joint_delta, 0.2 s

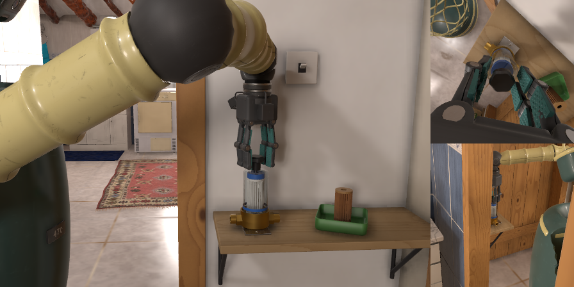R joints 118 6 86 98 118 86 -36, 563 241 985, 0 0 -100, 81 59 0, 46. Torso joints 441. Camera 665 -703 1194, -20 96 -18, 98 20 0

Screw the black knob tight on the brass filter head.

R468502533501471529256500
